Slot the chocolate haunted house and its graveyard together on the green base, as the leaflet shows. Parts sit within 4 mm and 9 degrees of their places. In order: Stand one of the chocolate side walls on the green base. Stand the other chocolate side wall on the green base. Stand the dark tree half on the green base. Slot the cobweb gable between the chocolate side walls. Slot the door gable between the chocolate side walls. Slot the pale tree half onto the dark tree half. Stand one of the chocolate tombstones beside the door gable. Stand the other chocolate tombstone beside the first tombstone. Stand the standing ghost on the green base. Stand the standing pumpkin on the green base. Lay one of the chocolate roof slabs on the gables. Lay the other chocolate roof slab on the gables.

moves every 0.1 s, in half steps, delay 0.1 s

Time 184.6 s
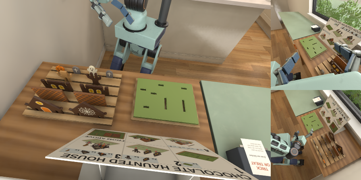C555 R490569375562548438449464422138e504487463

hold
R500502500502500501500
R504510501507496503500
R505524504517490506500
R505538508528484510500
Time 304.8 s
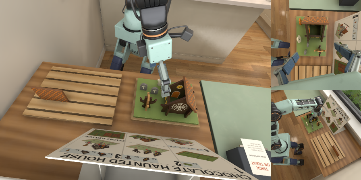C555 R522592326523597495521490403138e505495412

R393506507491468514500
R395508508489468513500
R393510507488468515500
R395512508490470515500
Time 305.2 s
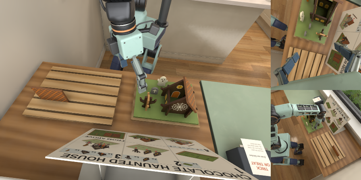C555 R498593328515599491546485412138e500494415

R395512506490470515500
R395512506488468515500
R393514507489468513500
R395514506489468513500
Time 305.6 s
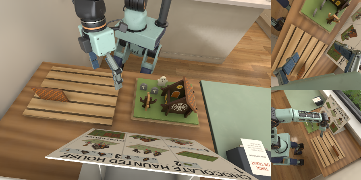C555 R475596329507599486567485427138e495494417

R394516505488468515500
R393516507488468515500
R395516508490468515500
R394518505488468515500
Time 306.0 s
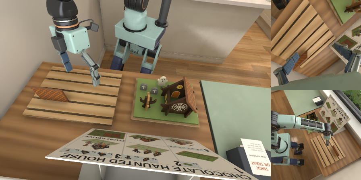C555 R451599331501598479584488448138e488495417

R394520503488468515500
R399522503488470515500
R403524502488470515500
R417526499488468515500
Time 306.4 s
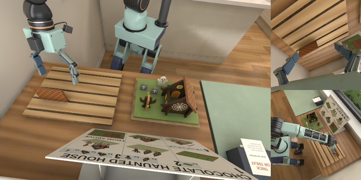C555 R425604332497595470596495473138e475499416

R445528494488468515500
R472520496491478512500
R492506499496492505500
R500500500
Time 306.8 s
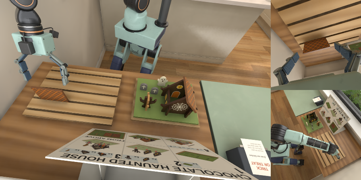C555 R417609332495593464599501490138e469501417

hold
R500502500
R498518493
R497542486
R494560481
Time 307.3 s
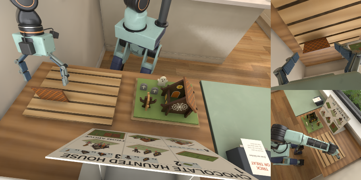C555 R417610331495593464599501490138e468502416

R495562479
R498552482
R499540485
R499522491
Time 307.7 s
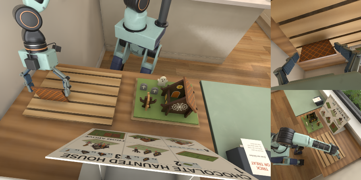C555 R416624326495593464599501490138e462509409

hold
hold
R500498500500500500460
R500500500500500500460
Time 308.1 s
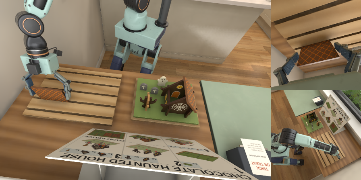C555 R416626326495593464599501490138e462510408

R500500500500500500460
R500500500500500500460
R500500500500500500490
R500500500500500500490
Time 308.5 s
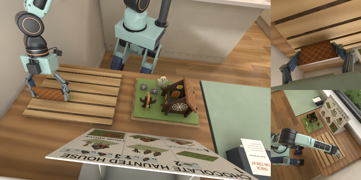C555 R416625326495593464599501490122e462510408

R500502500500500500490
hold
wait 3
R500476500
R504452500501498503500
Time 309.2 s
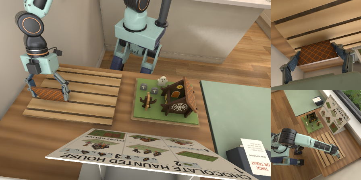C555 R416624326495593464599501490121e463509409

R528438500506486507500
R556444499512474509500
R575454498514468509500
R590464499514466509500
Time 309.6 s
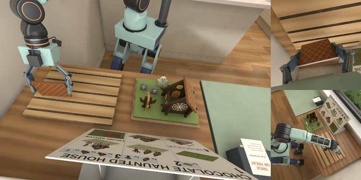C555 R427612325495595469600507507121e472503411

R596472500514468509500
R598476500514468509500
R596480501514468509500
R594482499514468509500
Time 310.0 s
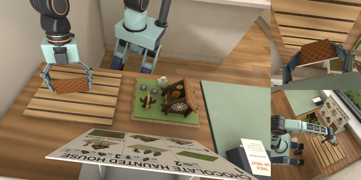C555 R448607325494597478594513531121e482498413

R599482498514466509500
R596484500514468509500
R598484500514468509500
R596486500514468509500
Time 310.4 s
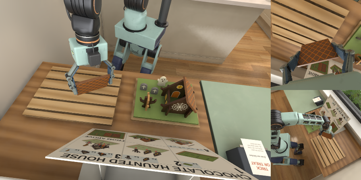C555 R470603325491599486582516555121e491496412

R598486500514468509500
R598488500513468511500
R596490500513468511500
R598490500514466509500
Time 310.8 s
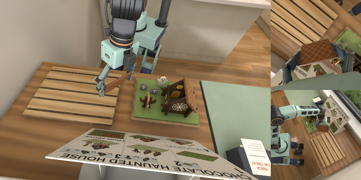C555 R489601325486599492567516573121e496496411

R599492498514468509500
R598494500514468509500
R596496500514468509500
R598496500514468509500
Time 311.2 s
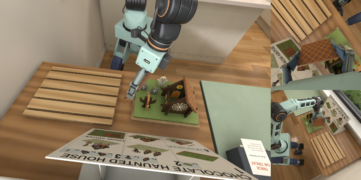C555 R510599324479598498545511588121e503499406

R599500498514468509500
R597506498512468509500
R592516498512468509500
R581522500512470509500
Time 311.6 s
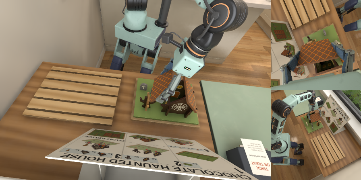C555 R535600324471596502519503598121e515506395

R558530500506480507500
R532534499
R513522500
hold
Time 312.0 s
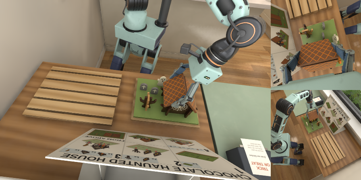C555 R543606324467594503510501600121e520511391

hold
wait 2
R500502500
R500504500
R500508500
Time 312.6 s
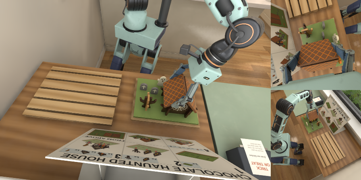C555 R543607324468595502510501599121e520511391

R500510500
R500510500
R500510500
R500510500
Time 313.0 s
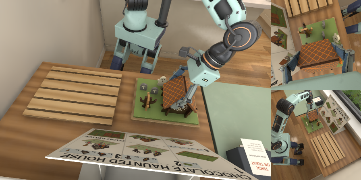C555 R543609324468595502510501599121e520512390

R500510500
hold
hold
R500500500
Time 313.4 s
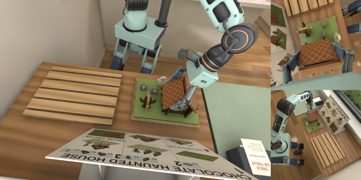C555 R543610324468595502510501599121e521512390

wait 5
R500500500502502501517
hold
R500500500500500500500
hold
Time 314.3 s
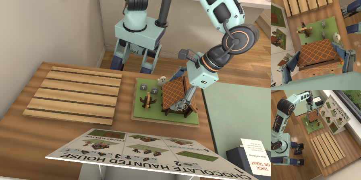C555 R543610324467595503511500599128e521513389

hold
hold
R503484499
R509454499
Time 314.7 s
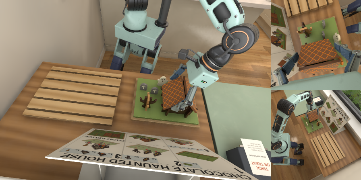C555 R543610324468595503511501599138e521512390

R513430500
R513428500
R511428498
R511428498
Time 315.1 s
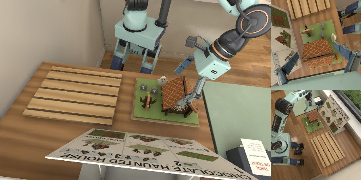C555 R545597324468595502511501599138e521510392

R511436500
R509446499
R507466498
R503484499
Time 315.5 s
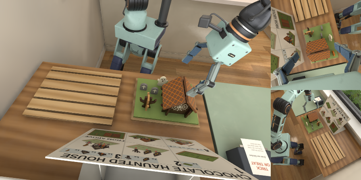C555 R548583323468595503511501599138e522508394

hold
hold
hold
hold
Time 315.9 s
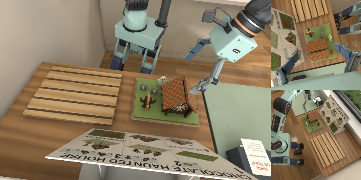C555 R548581323468595503511501599138e522509394

hold
hold
hold
hold
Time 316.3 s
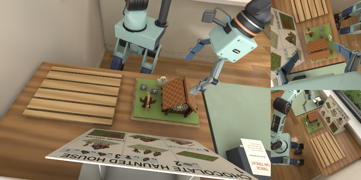C555 R548581323468595503511501599138e522509394

hold
hold
hold
hold
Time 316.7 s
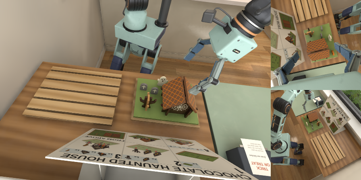C555 R548581323468595503511501599138e523509394

done
